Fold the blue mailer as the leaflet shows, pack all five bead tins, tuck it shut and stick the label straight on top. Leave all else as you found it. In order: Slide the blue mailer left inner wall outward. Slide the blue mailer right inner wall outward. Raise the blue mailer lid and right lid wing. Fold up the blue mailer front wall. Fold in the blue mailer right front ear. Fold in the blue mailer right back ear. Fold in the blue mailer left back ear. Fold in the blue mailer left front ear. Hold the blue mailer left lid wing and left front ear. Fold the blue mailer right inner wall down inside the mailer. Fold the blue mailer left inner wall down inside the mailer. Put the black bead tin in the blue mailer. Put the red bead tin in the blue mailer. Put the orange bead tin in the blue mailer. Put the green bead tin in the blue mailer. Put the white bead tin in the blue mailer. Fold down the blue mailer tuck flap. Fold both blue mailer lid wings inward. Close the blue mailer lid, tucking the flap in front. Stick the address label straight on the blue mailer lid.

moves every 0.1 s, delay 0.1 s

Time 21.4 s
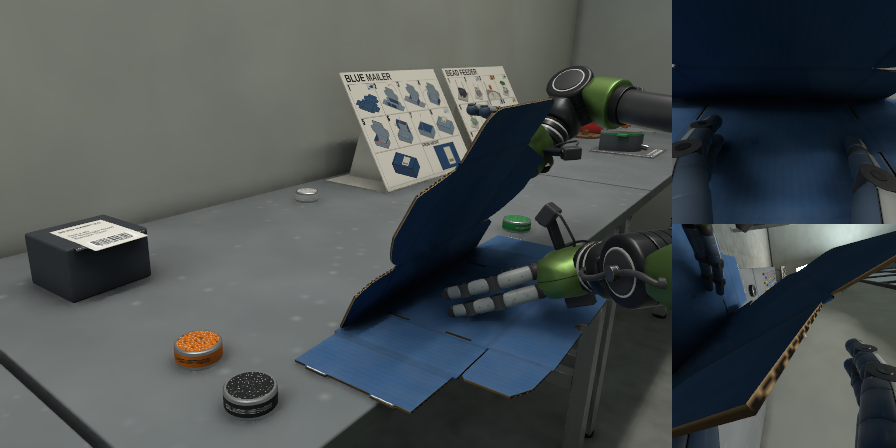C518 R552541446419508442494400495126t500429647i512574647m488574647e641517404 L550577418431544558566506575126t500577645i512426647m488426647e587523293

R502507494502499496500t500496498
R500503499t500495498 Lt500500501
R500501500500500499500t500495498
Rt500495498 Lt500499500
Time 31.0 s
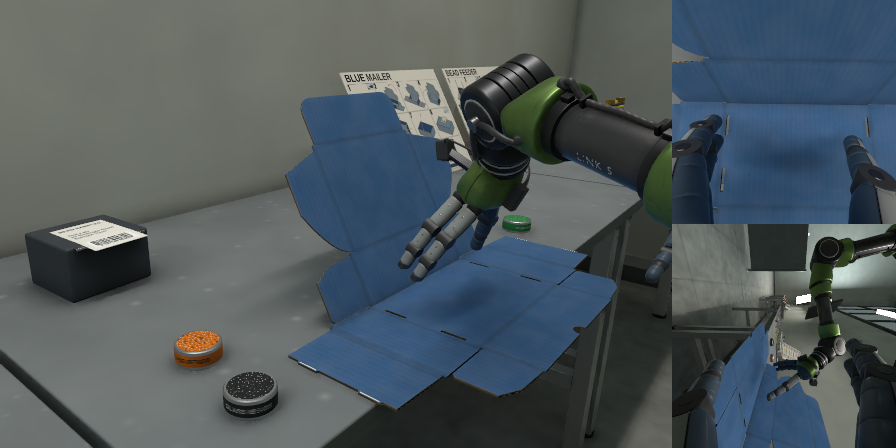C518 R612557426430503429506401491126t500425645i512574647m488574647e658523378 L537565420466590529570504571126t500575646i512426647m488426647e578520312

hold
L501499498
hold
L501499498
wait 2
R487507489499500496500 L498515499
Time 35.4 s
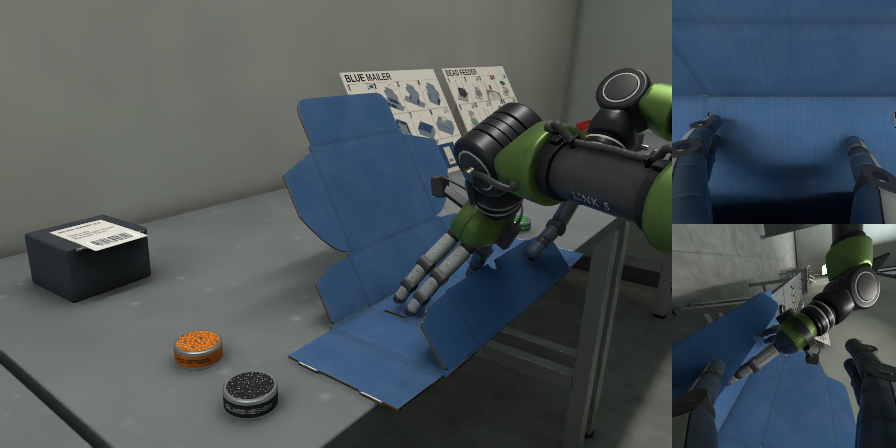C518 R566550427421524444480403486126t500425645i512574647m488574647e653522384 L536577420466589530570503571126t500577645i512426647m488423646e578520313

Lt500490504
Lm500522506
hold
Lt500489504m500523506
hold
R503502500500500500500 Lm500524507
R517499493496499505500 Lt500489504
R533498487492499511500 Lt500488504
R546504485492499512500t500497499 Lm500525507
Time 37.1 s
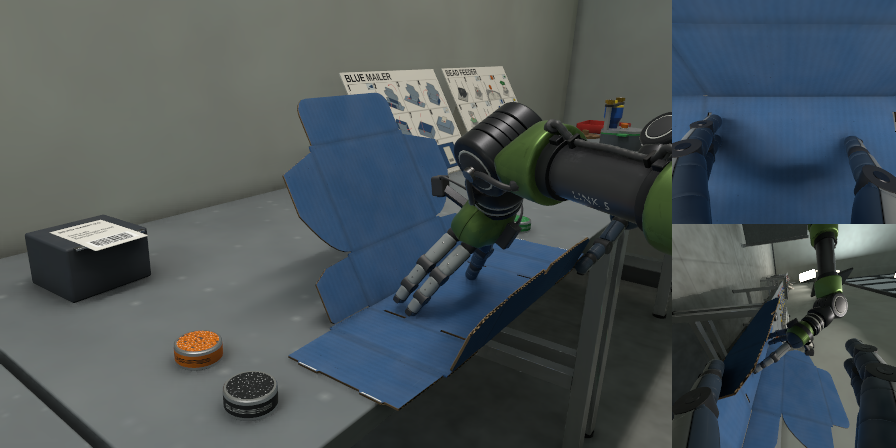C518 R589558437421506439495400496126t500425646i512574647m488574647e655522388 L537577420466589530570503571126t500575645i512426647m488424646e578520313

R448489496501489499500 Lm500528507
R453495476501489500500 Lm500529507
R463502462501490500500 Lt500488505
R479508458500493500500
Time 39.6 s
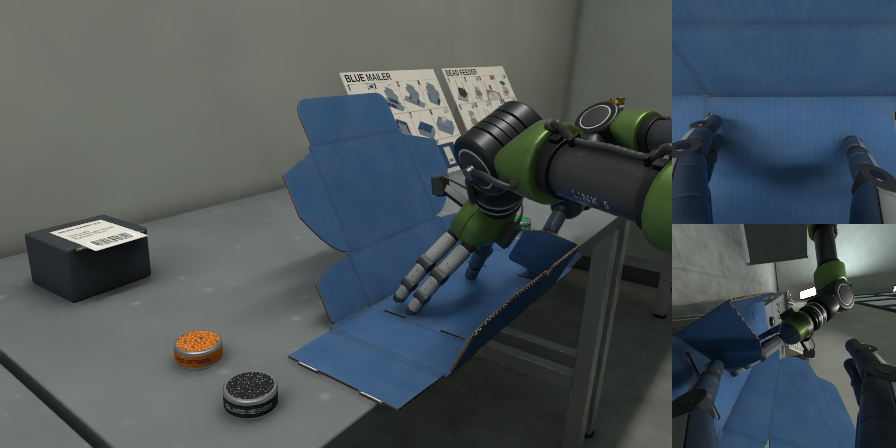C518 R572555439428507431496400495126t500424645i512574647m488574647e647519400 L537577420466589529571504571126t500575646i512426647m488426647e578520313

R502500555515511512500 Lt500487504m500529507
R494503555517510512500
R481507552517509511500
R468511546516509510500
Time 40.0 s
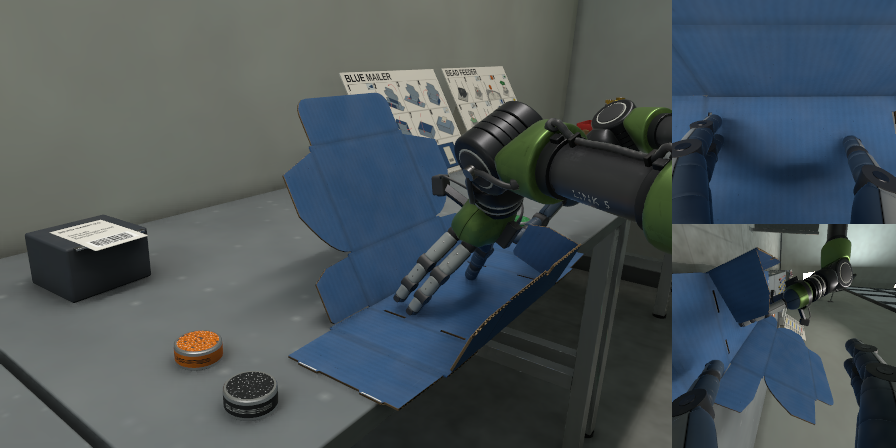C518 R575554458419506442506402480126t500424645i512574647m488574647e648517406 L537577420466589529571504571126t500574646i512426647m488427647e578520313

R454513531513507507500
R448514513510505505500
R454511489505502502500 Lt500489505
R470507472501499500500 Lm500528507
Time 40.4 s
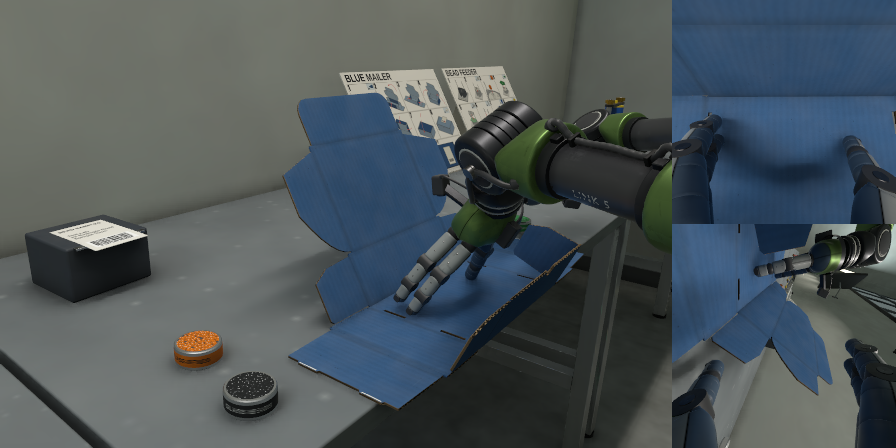C518 R562558470414506450514408464126t500424645i512574647m488574647e642513416 L537577420466589529571504571126t500574646i512426647m488427647e578520313

R496500466496497497500 Lt500489504
R517492470491496494500
R521486474486495491500 Lm500527506
R513482475483494489500t500501501
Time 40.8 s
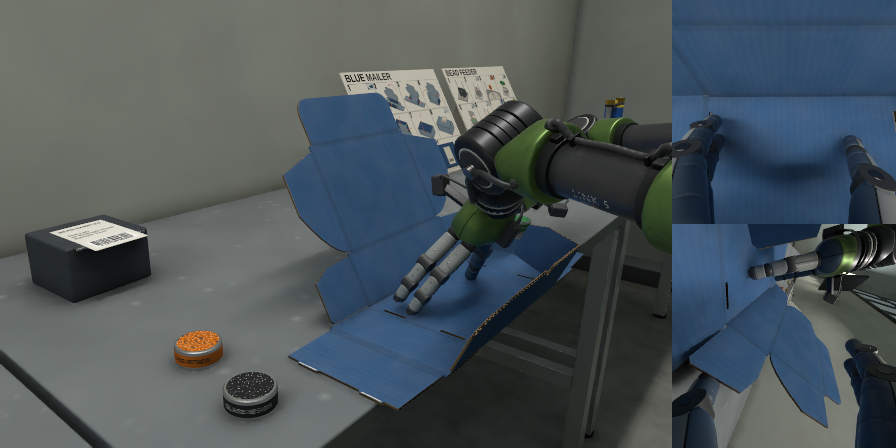C518 R557559461415507448513407466126t500424645i512574647m488574647e642515410 L537576420466589529571504571126t500574646i512426647m488427647e578520313

R497483473481493487500 Lm500527506
R485488472481493486500 Lt500490504
R471495474481493486500 Lm500526505
R462503477483494487500t500502501 Lt500490503
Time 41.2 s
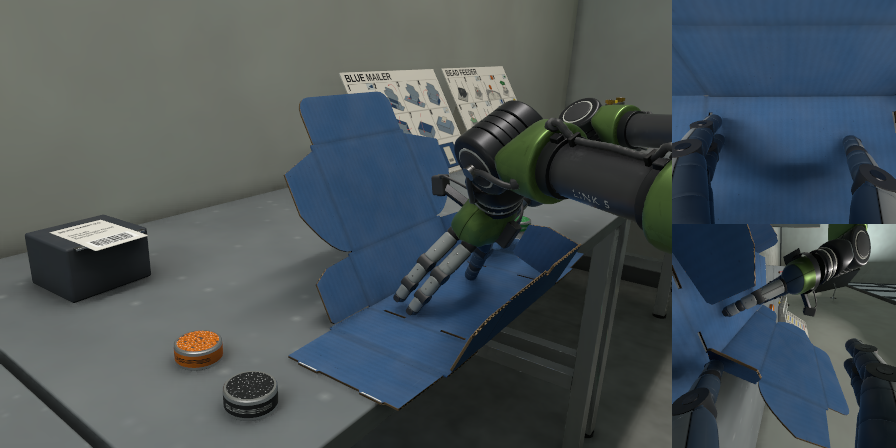C518 R559553453420507441501401487126t500424645i512574647m488574647e642516408 L537576420466589529571504571126t500574646i512426647m488427647e578520313

R458510483487496491500t500502500
R461514489
R473511495 Lm500525506
R486505498500500499500
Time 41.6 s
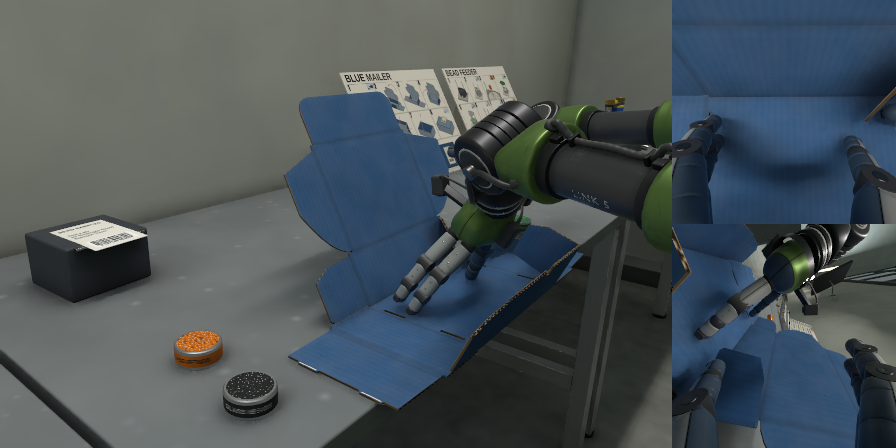C518 R546556446424507436489401503126t500426646i512574647m488574647e633511414 L537577420466589529571504571126t500575645i512426647m488427647e578520313

hold
R500500500 Lt500490504
Lm500524506
Rt500499500
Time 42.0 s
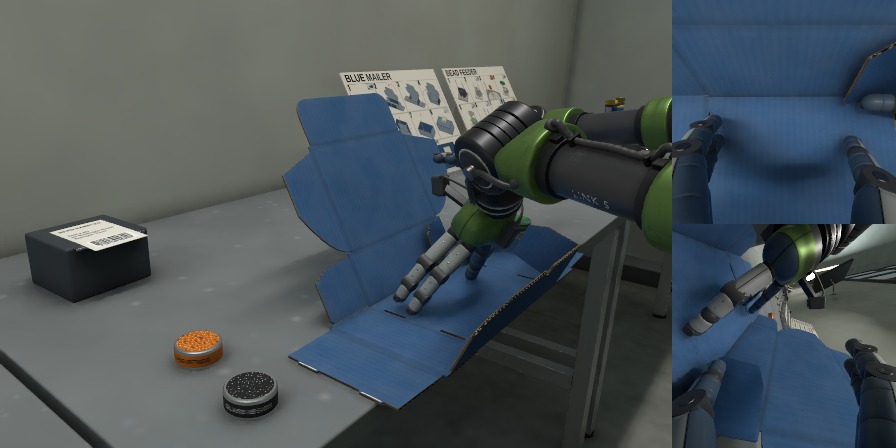C518 R543557445424507435488401503126t500426646i512574647m488574647e631510415 L537577420466589529571504571126t500575645i512426647m488427647e578520313

hold
hold
Rt500499500
R510496502501500501500t500508500i500492500m500492500 L502501496m500523506
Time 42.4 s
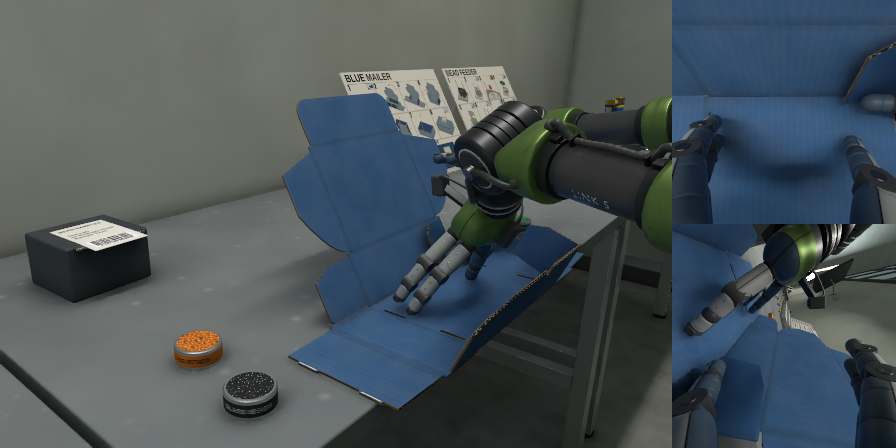C518 R543557445424507435488401503126t500426646i512574647m488574647e631510415 L537577420466589529571504571126t500575646i512426647m488427647e578520313

R528488506503500503500t500511500i500488500m500488500 L504479495t500491503
R545485513509502507500t500511499i500489499m500489499 L505457493
R555489521515504513500t500510499i500490499m500490499 L505438494t500499500m500509502
R556493525515506512500t500511500i500489500m500489500 L502442489502505505500t500507498m500486497
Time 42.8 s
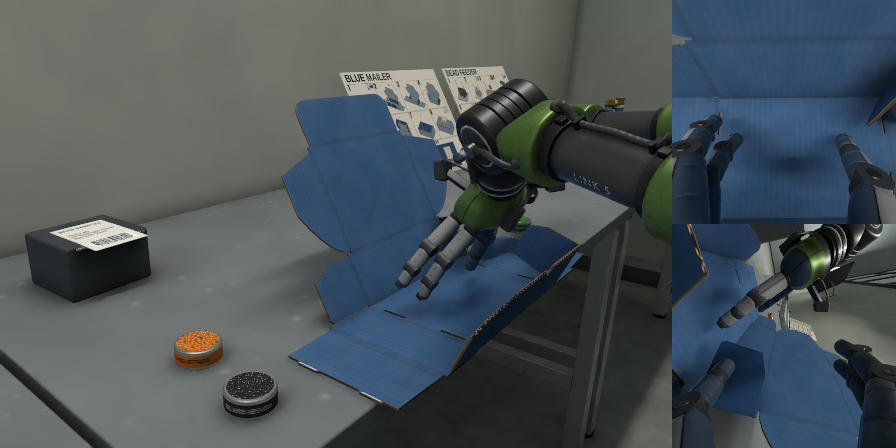C518 R552554449423508437492400497106t500437646i512561647m488561647e636513412 L537569419467590529571504570113t500566649i512426647m488447652e579520311

R554496526506505506500t500512500i500488500m500488500 L496459485503513514500t500508497m500480495
R541493523494509496500t500512500i500487500m500487500 L489479482504521523500t500506498m500483495
R520488519483518489500t500501500i500499500m500499500 L484491480506526528500
R502483514478526485500t500509500i500493500m500493500 L482497479506528530500m500496498
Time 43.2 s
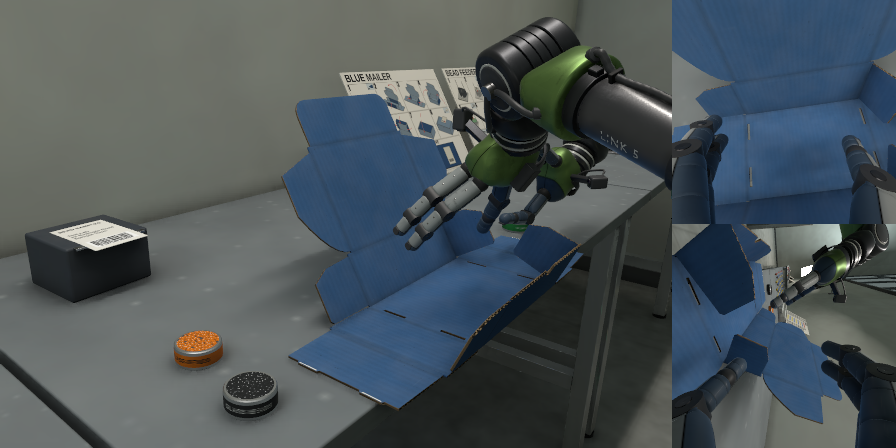C518 R569552458417507444497400493078t500451646i512547646m488547646e645516408 L536555414457582538580514559126t500574646i512426647m488429648e580521307

R491482508475531483500t500503500i500496500m500496500 L481499478507529531500
R488483504474532482500t500504500 L481499478507529531500
R487486500474532482500t500508499i500493500m500493500 L481500478507529531500
R487488498474532482500t500501500i500499500m500499500 L481500478506529531500
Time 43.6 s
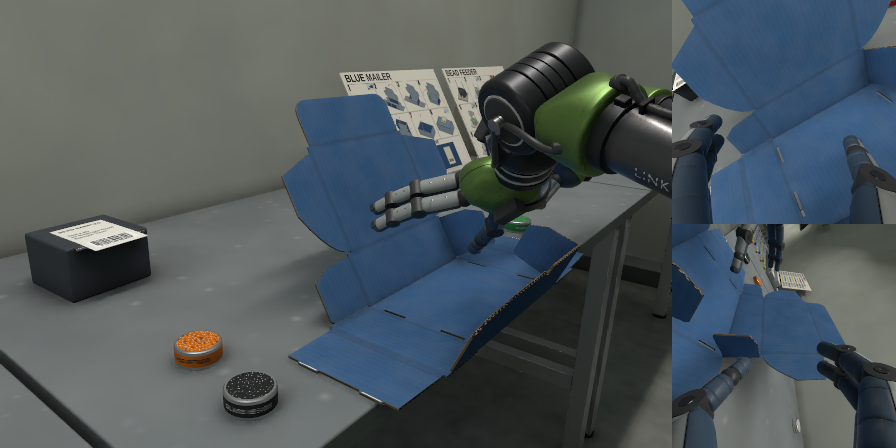C518 R566546462404514474480406526071t500455646i512543647m488543647e648519402 L529554408448561560585541532126t500575646i512426647m488426647e585523295

R487491495474532482500i500501500m500501500 L480501478506529531500
R487493491474533483500 L480500478507529531500
R487495488475533483500 L480500478507529531500
R487497484474533482500 L480499479507529531500
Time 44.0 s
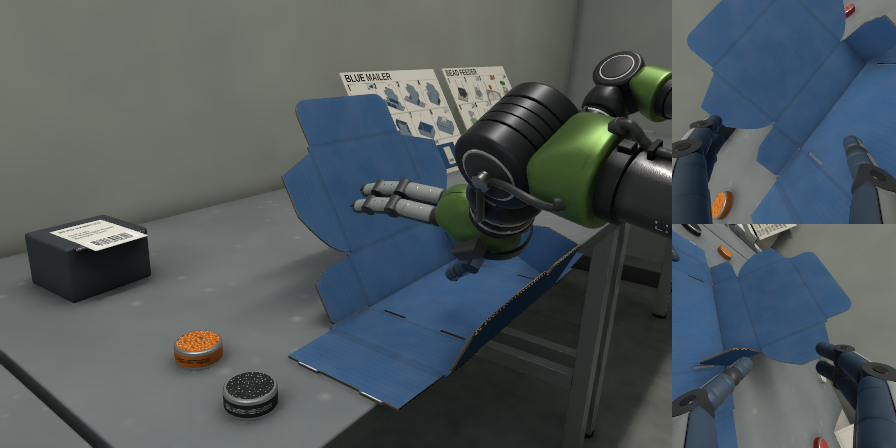C518 R561544461405531505478424561069t500456646i512542647m488542647e649521394 L522554401455537581572569509126t500575646i512426647m488426647e590523289

R487499482474532482500 L480500479506529531500
R487502479474532482500 L479500480507529531500
R487505475474533482500 L479500480507529531500
R488508472474533482500 L478499480507529531500
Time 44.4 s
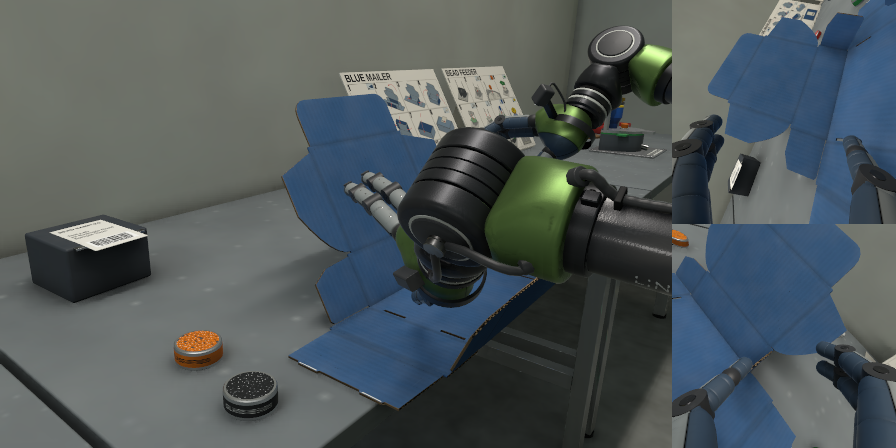C518 R557544455421555526493449586069t500456646i512543647m488543647e650522388 L515553395476517596543590495126t500575646i512426647m488426647e590523289

R488509469474533482500 L478498480506529532500
R488512466474532482500 L478498480506529532500
R488514462474532482500 L479498481506529531500
R489518459474532482500 L479498481506529531500
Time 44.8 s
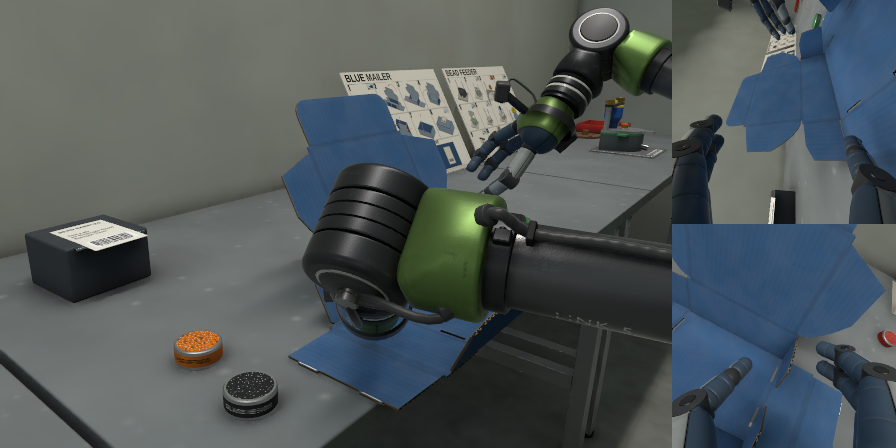C518 R553548445447579531521476595069t500456646i512543647m488543647e648522387 L508553388506506600505600494126t500575646i512426647m488426647e582523294

R489521455474533482500 L479497481507529531500
R491518461479527486500 L483497484505524526500
R495511475487517491500 L490498490503515516500
hold
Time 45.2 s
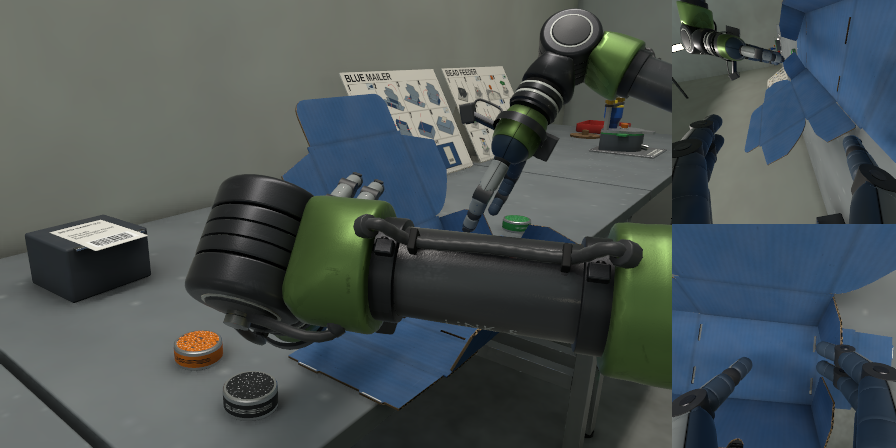C518 R550555431474594522551494586069t500456646i512543647m488543647e643521387 L502552382535506594472596504126t500575646i512426647m488426647e569521298

hold
hold
hold
R501500500
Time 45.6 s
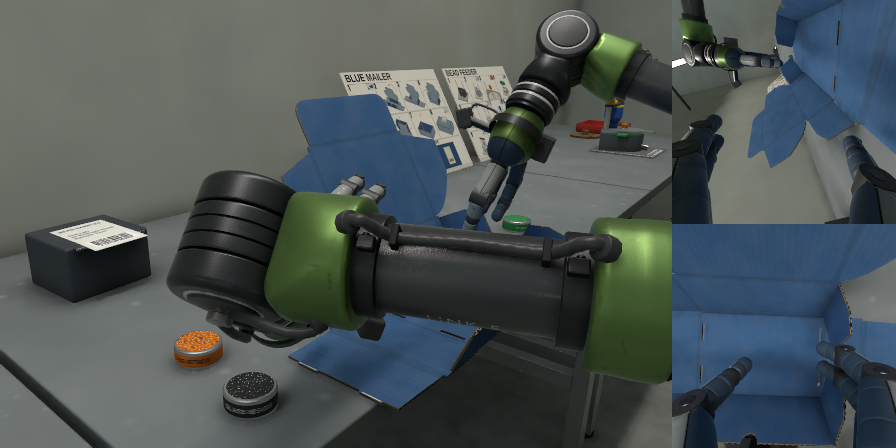C518 R550556430476595520553496584069t500456646i512543647m488543647e643521387 L502552381537507592469595506126t500575646i512426647m488426647e567520299

hold
R502500500 L501500501
hold
hold
hold
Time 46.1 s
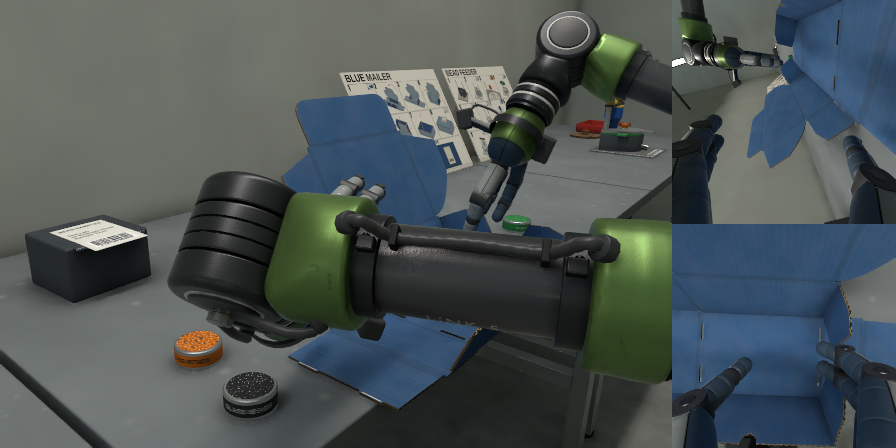C518 R550556430476595520553496585069t500456646i512543647m488543647e643521387 L502552382537507593469595505126t500575646i512426647m488426647e567520299

hold
R501516500 L496503509501499502500
R500532500 L492507519502498504500
R501545500 L489511527502497505500
R500546501 L488512529502496505500
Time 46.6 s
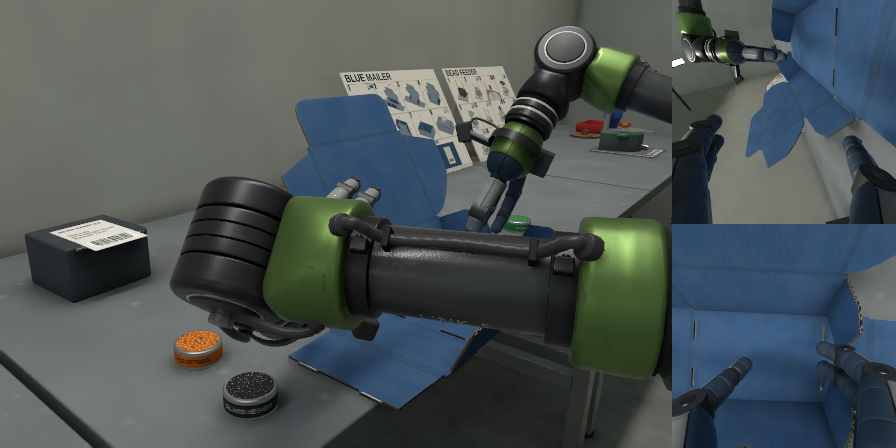C518 R550562430477595520553496585069t500456646i512543647m488543647e643521386 L500554385536507593466594506126t500575646i512426647m488426647e565520300

R501539500 L488512528502496505500
R501531500 L489511526502496506500
R501524500 L493507518
R501519500 L498504512
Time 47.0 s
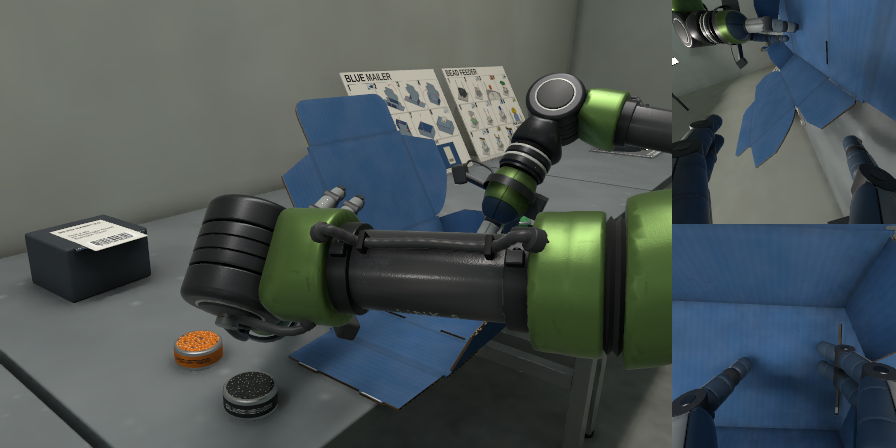C518 R550576430477595520553496585069t500456646i512543647m488543647e644521386 L495558395532506595460592507126t500575646i512426647m488426647e561518304

R501516500 L510503518500500501500
L522505529499502500500
L531504523499503498500
Rt500498501 L533501506498503496500
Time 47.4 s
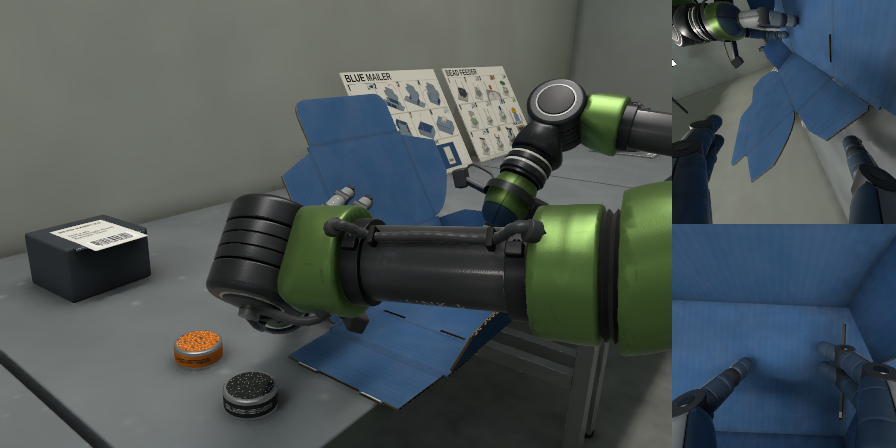C518 R550576430475595520553496585069t500457645i512543647m488544645e644521386 L500559402533507594459591508126t500575646i512426647m488426647e560517306

R502515500m500498502 L531494489496504491500
L527487485495505487500
Rm500498503 L525483491493506483500
Rt500498501 L524483501492506481500
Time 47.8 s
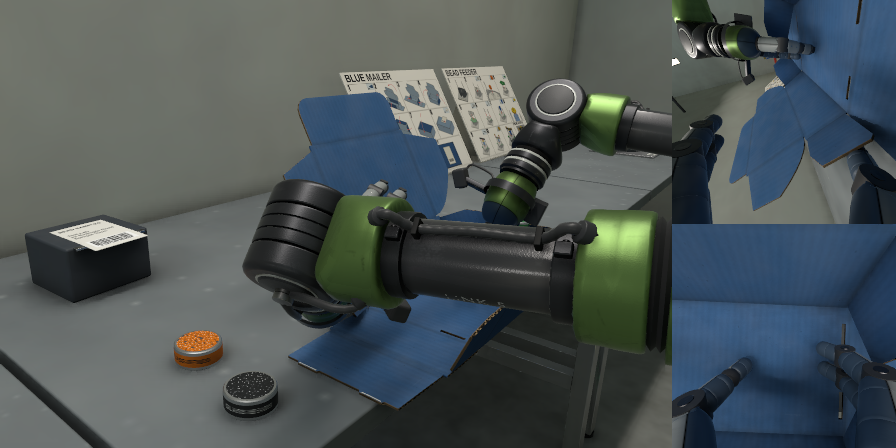C518 R550576430475595520553496585069t500457645i512543647m488544645e644521386 L510557399537507592469595505126t500575646i512426647m488426647e566520304

L523486514491507480500
L520490524490507480500
L517497535490506481500t500499500
Rt500497502m500498503 L513504542491505483500
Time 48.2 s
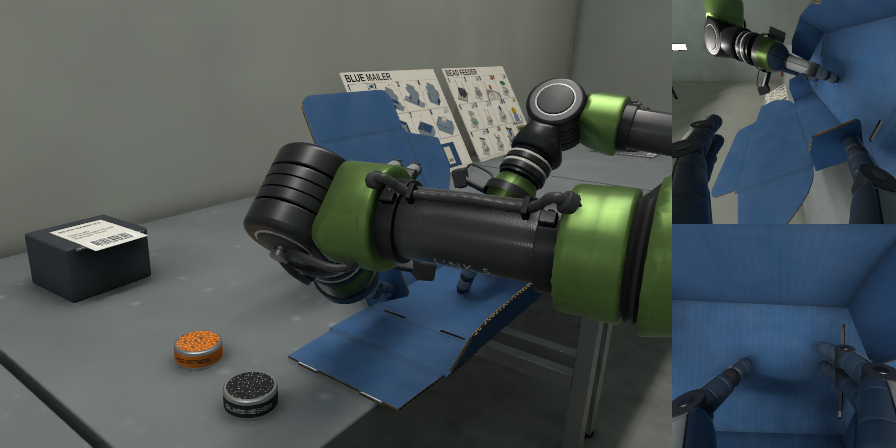C518 R550576430476595520553496585069t500457645i512543647m488544646e644521386 L518552403545507589492600496126t500576645i512426647m488426646e565519306

L507511543494503488500
L502514538496502493500
Rm500498502 L499511525
hold
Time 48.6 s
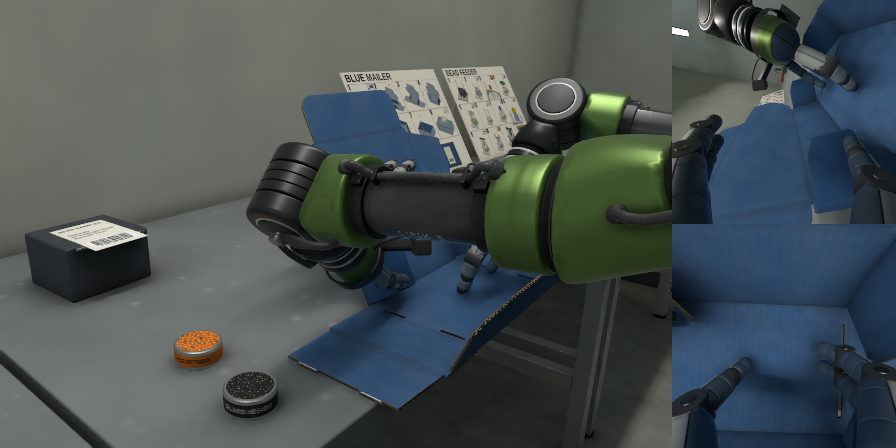C518 R550576430476595520553496585069t500457646i512543647m488543647e644521386 L521555417550507586506599489126t500575645i512426647m488426646e557514316

Rt500496500
L499501501
Rm500498501
hold
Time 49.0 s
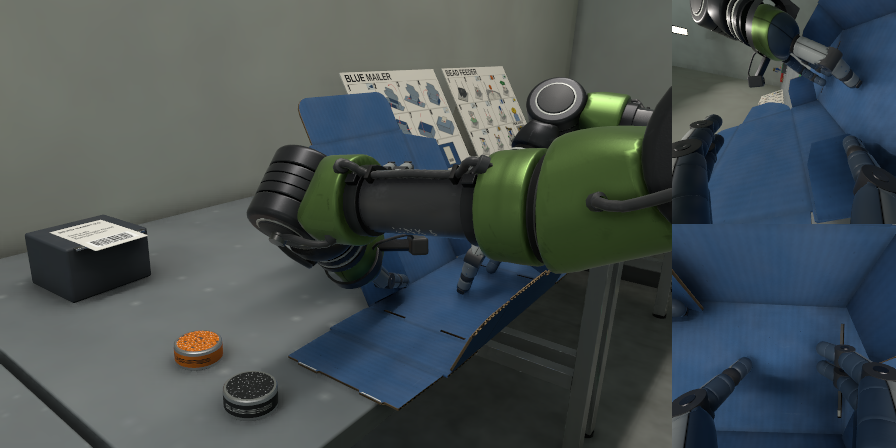C518 R550576430476595520553495585069t500456646i512543647m488543647e644521386 L521556418550507586506599489126t500575645i512426647m488426646e555513319

hold
Lt500501500
hold
L498502502
hold
Rt500496501
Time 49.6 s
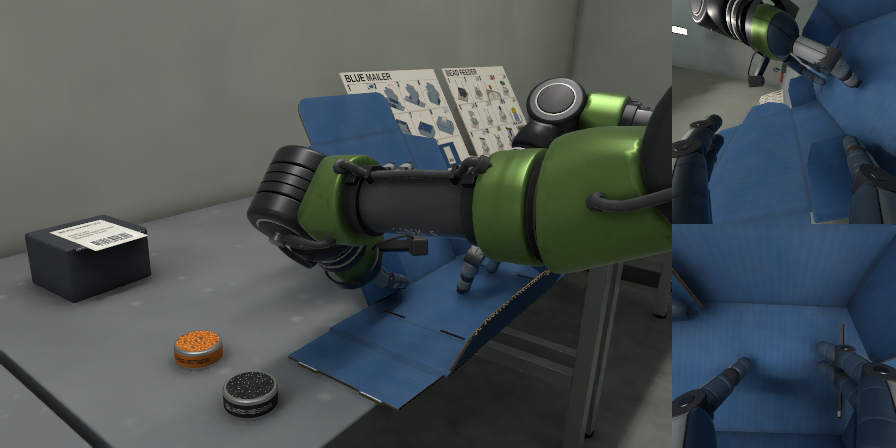C518 R550576430476595520553496585070t500456645i512543647m488543646e644521386 L520556419550507586506599489126t500575646i512426647m488426646e555513319

hold
hold
L498493482502500503500
L497486464504499506500
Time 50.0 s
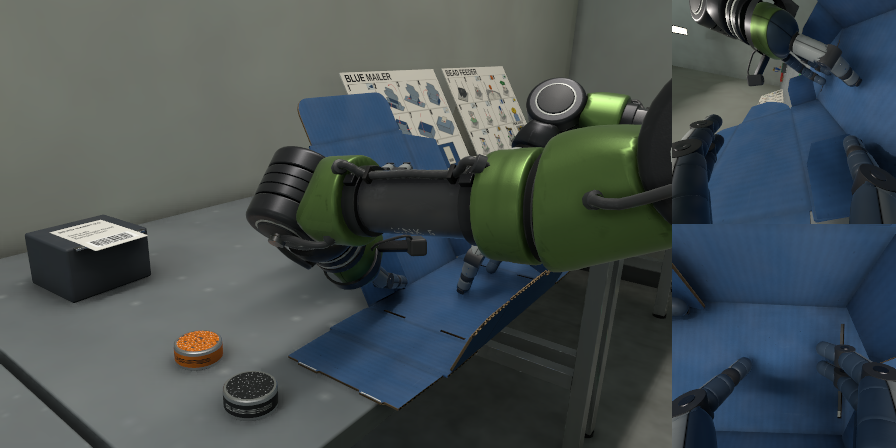C518 R550576430476595520553496585070t500456645i512543647m488543646e644521386 L520556419550507586506599489126t500575646i512426647m488426646e555512319

L493486453506498511500
Rm500499502 L490492455508496514500
L489499456507497513500
L492503453506498510500
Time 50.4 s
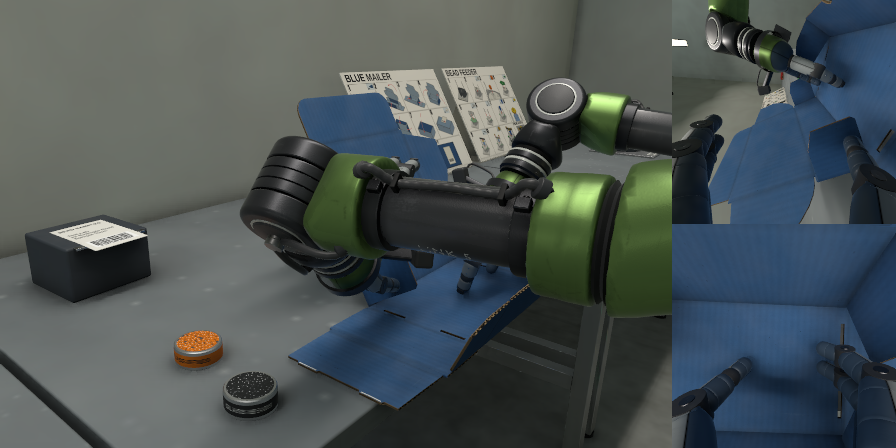C518 R550576430476595520553496585069t500456646i512543647m488543646e644521386 L518552404546507588493600496126t500575646i512426647m488426646e562518309

L499503446503500504500
L505504440500502499500
L511505437498502495500
L517506438497501493500
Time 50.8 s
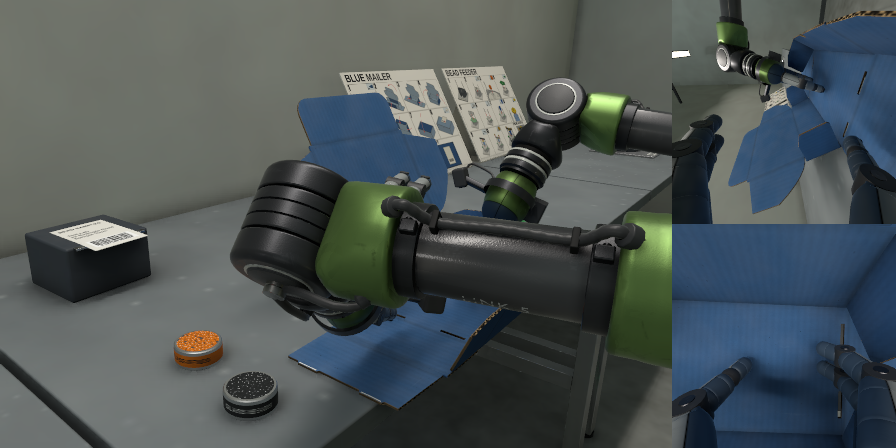C518 R550576430476595520553496585069t500456646i512543647m488543646e644521386 L518553385546507589488599499126t500575646i512426647m488426646e570521300

L529508445497499493500
Rt500495501 L541510456497498494500
L550511478498498496500
L549511500498498497500
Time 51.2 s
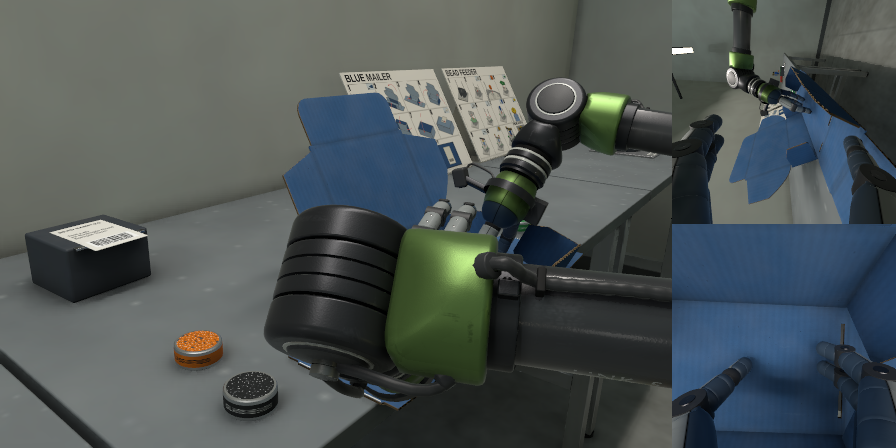C518 R550576430476595520553496585069t500456646i512543647m488543647e644521386 L528556366545507589495600495126t500575646i512426647m488426646e583523293

L531508520
L507504531500501499500
L484497538500504500500
L472490542500507500500
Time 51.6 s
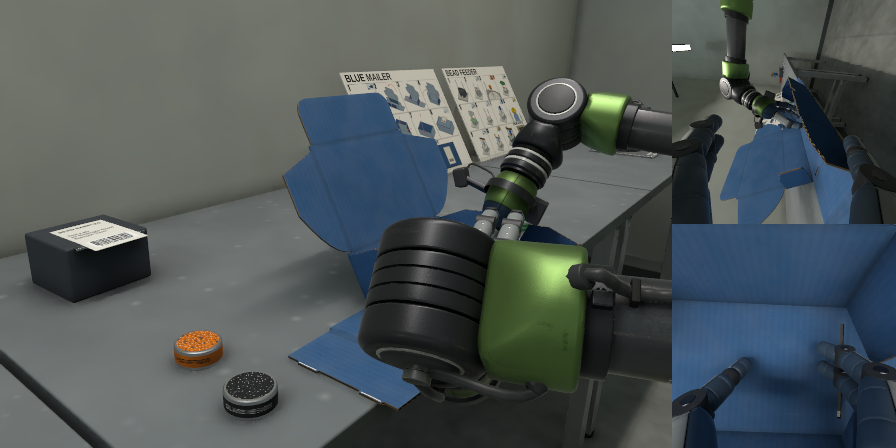C518 R550576430475595520553496585070t500456646i512543647m488543647e644521386 L538558372544507589497600494126t500575646i512426647m488426646e592523289

L477487548500509500500
Rt500495500 L492488553500511500500
L513494552500512500500t500499500
L529501545500511500500
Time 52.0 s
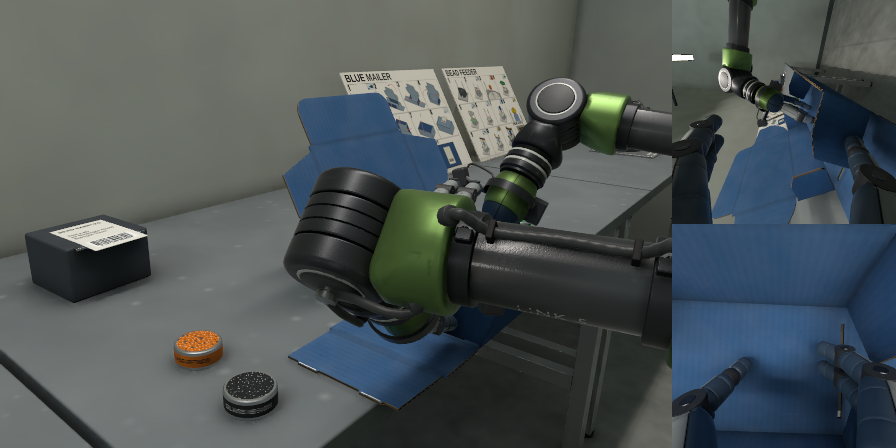C518 R550576430476595520553496585069t500456646i512543647m488543647e644521386 L532554388554507584496600495126t500576645i512426647m488426646e577522297

L537509530500508500500
Rm500500501 L536512517t500498501
L524511506
L512506502
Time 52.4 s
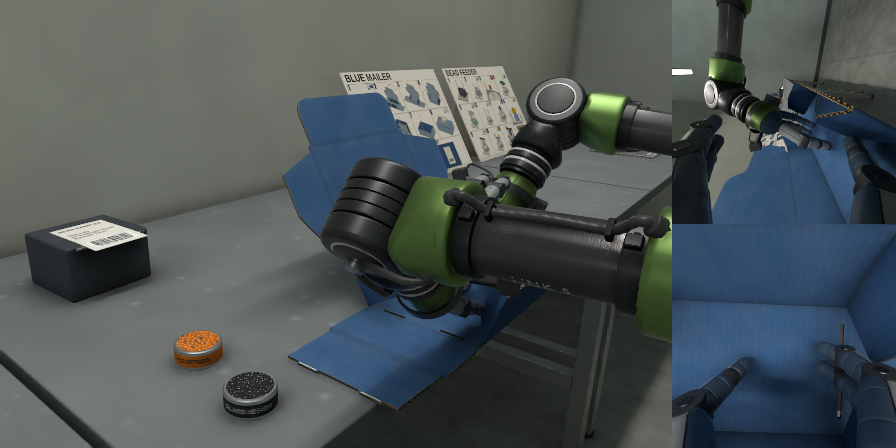C518 R550576430476595520553495585070t500456645i512543647m488543646e644521386 L544556398561507579495600495126t500575646i512426647m488426646e575521301

hold
hold
hold
Rt500495501 L480495496499498500500t500501500
L463489490499496499500
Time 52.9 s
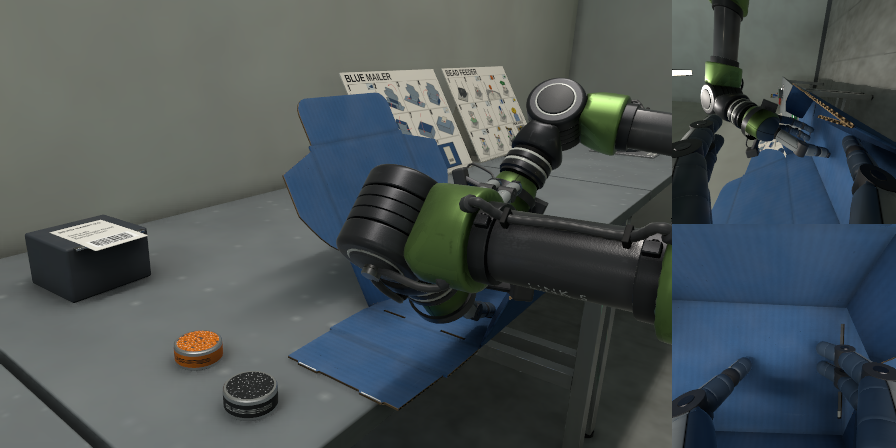C518 R550576430476595520553496585070t500456645i512543647m488543646e644521386 L546557398561507579495600495126t500574646i512426647m488426646e577522300

Rm500500502 L452489477499492499500
L454494466499490499500
L452498464499488499500
L448499470499488496500
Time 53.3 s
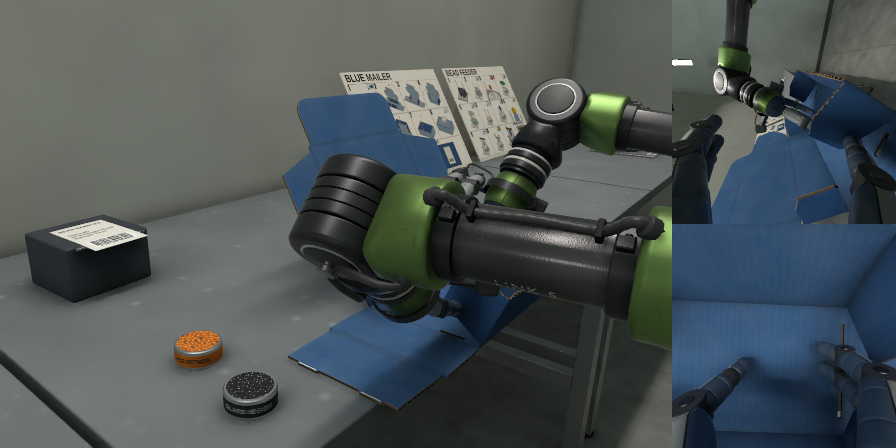C518 R550576430476595520553496585070t500456645i512543647m488543646e644521386 L532554391555507583497600494126t500575646i512426647m488426646e574521300

L450500479497487485500
L456501486495487472500
L463501490493486463500
L466501492492487460500
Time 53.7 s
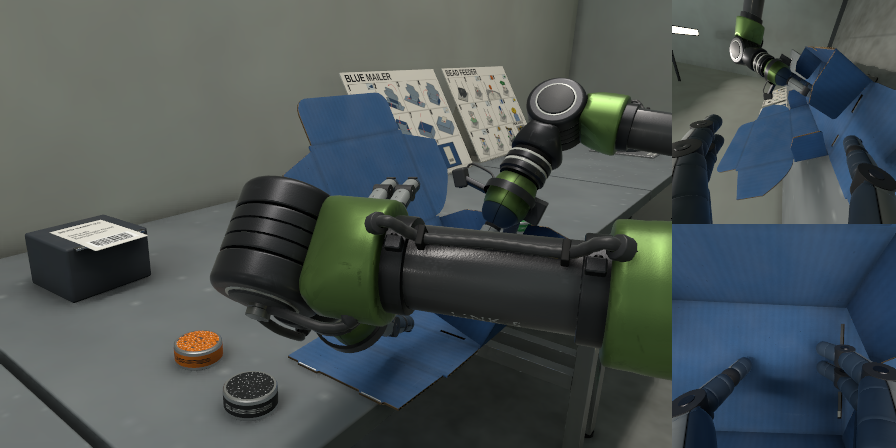C518 R550576430476595520553496585070t500456645i512543647m488543646e644521386 L516553382543503590512599492126t500575646i512426647m488426646e567520300

L467500498491488460500
L470500505490490460500
Rm500500502 L477500516488491460500
L486500525487493460500
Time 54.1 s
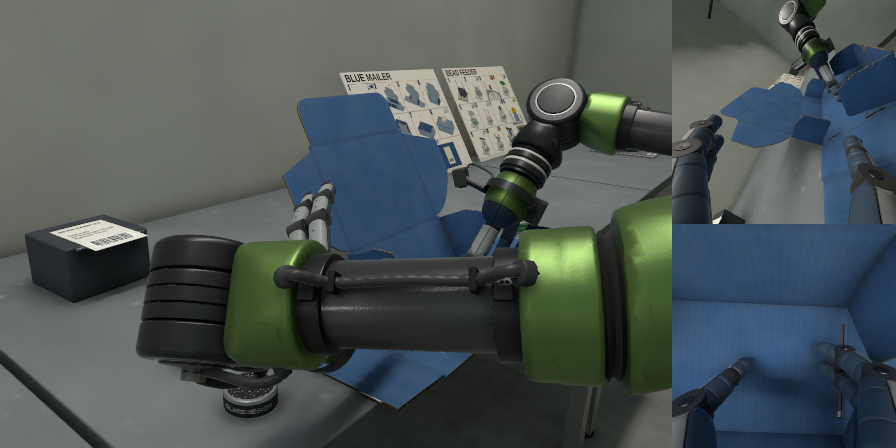C518 R550576430476595520553496585069t500456645i512543647m488543646e644521386 L504553381528495596557581488126t500575646i512426647m488426646e556517302

Rt500494501 L495501532486494460500
L501500535486495460500
L505501537485496460500
L505500535486498462500
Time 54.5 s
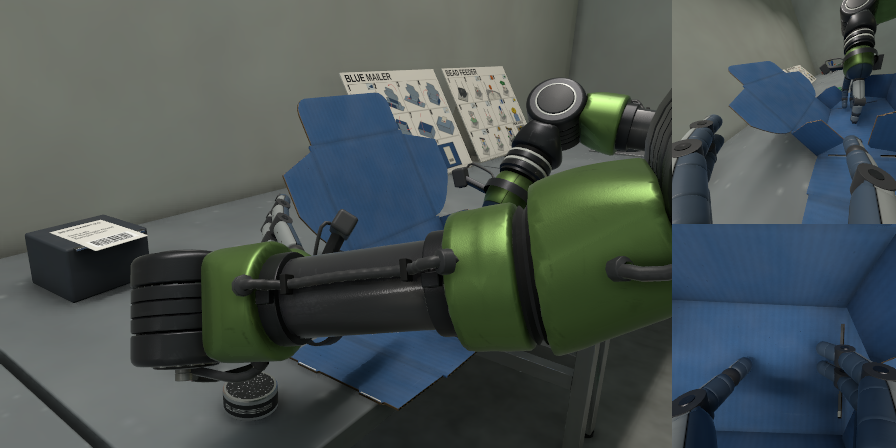C518 R550576430476595520553496585069t500456646i512543647m488543646e644521386 L501553390518499598589543484126t500575646i512426647m488426646e548512308

L504501525490499473500
hold
L501501504498500496500
Rm500501502
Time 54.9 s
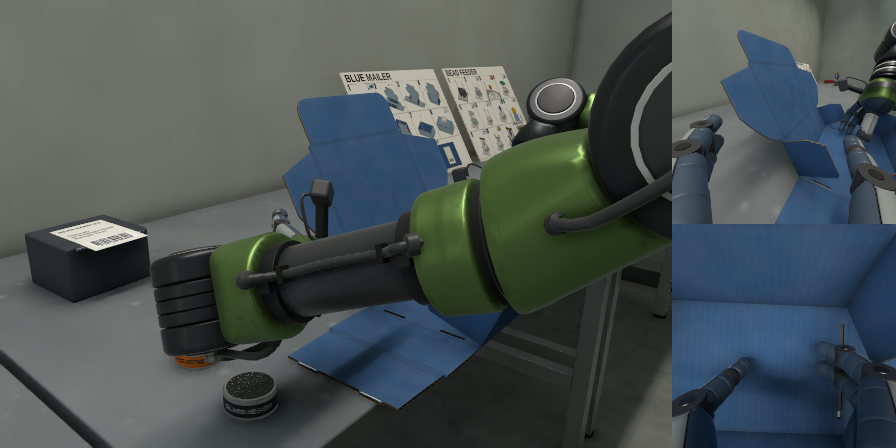C518 R550576430476595520553496585070t500456646i512543647m488543646e644521386 L502553399517505598598508483126t500575646i512426647m488426646e543509313

hold
L500501504
L502502519
L506503537
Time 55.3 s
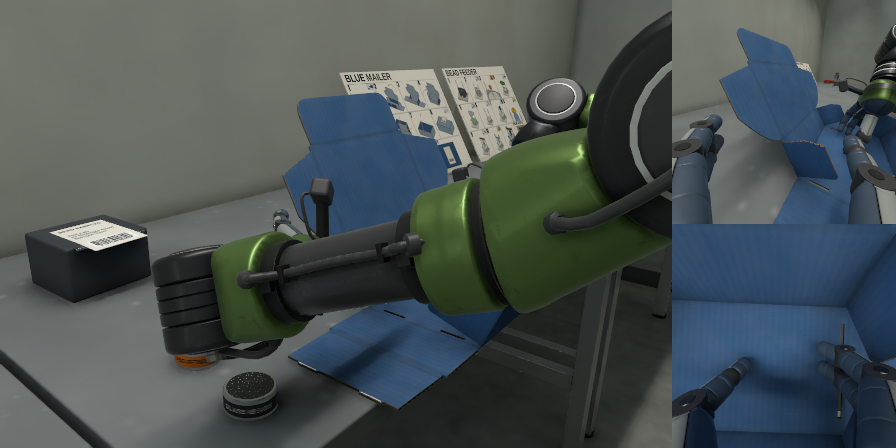C518 R550576430476595520553496585069t500456646i512543647m488543647e644521386 L502553400517505598598507482126t500575646i512426647m488426646e543509314

L512503548
L519503545500502500500
L528503522502505499500
L537502497503508499500
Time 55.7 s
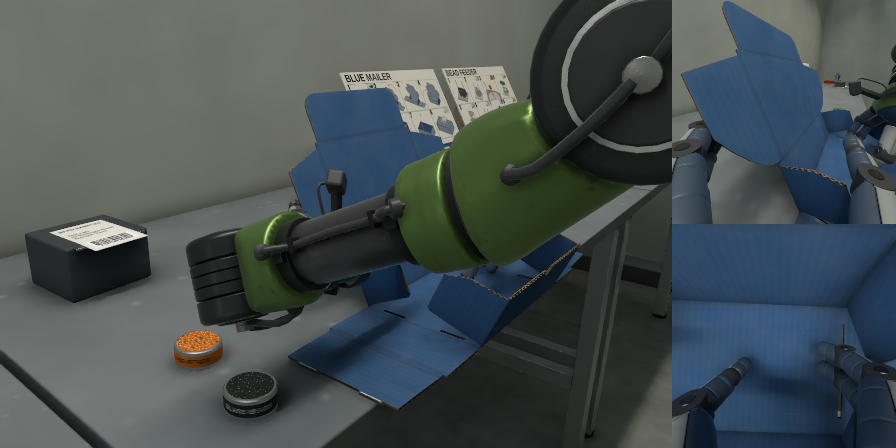C518 R550576430476595520553496585069t500456646i512543647m488543647e644521386 L507554414518505598598507481126t500575646i512425646m488426646e540504322

L542504477503507499500
Rt500493500 L543505470i500502501
L539506468
L532507470
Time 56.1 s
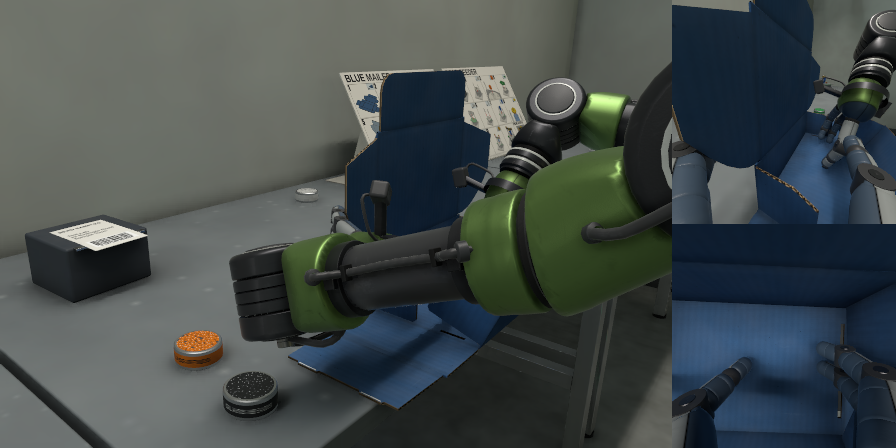C518 R550576430476595520553496585070t500456646i512543647m488543647e644521386 L521555407525502597597507475126t500575646i512425646m488426646e551512316

L520510479i500502501
L509512490502500499500
L498511502503500499500i500503501
L491508510503500500500
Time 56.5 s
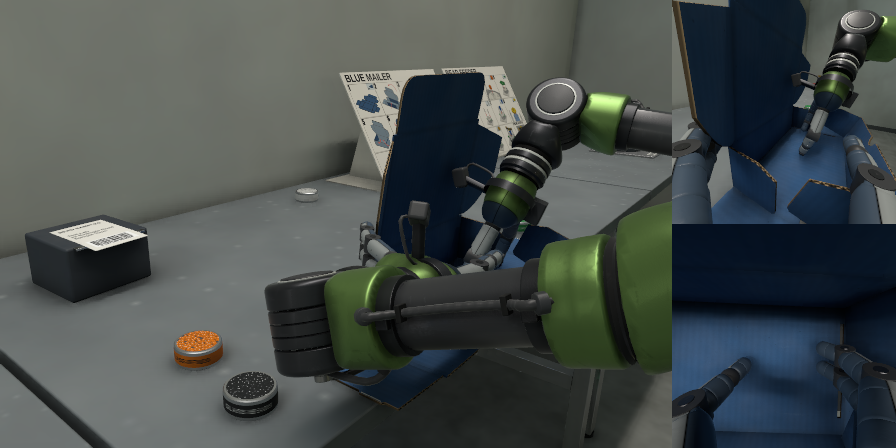C518 R550576430476595520553495585070t500456645i512543647m488543647e644521386 L528558400525501597597507475126t500575646i512424646m488426646e561517309

Rm500502502 L487505514503500503500i500504501
L486504514504500506500
L488505512504500508500t500500499i500503501
L491507509503500508500i500502501
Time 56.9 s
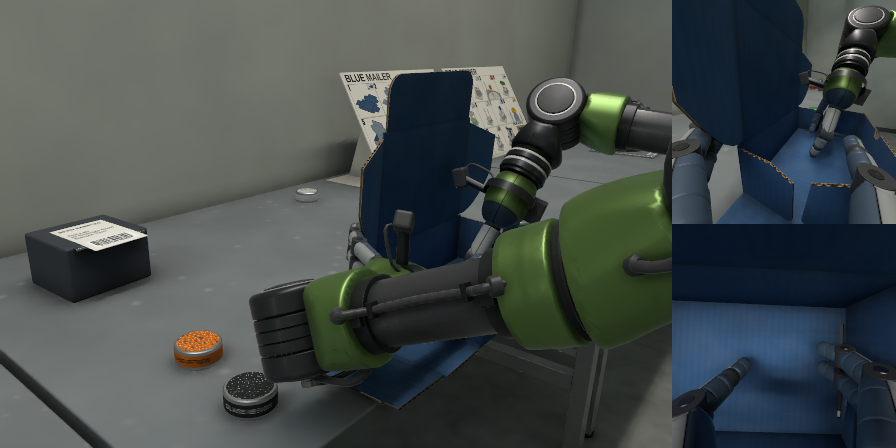C518 R550576430476595520553495585070t500456645i512543647m488543647e644521386 L523559404525497597596511475126t500575646i512427646m488426646e554514314

L495506505502500506500
hold
L501505501t500502499i500501501
Rt500494501
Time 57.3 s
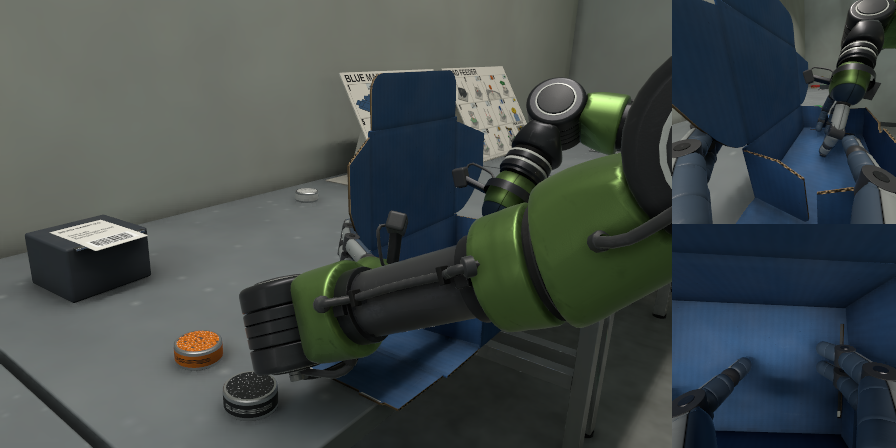C518 R550576430476595521553495585070t500456645i512543647m488543647e644521386 L521560406525497597596516475126t500574646i512427647m488426646e550511316

Lt500503499
R499501501500500500500
Rm500502501
hold
hold
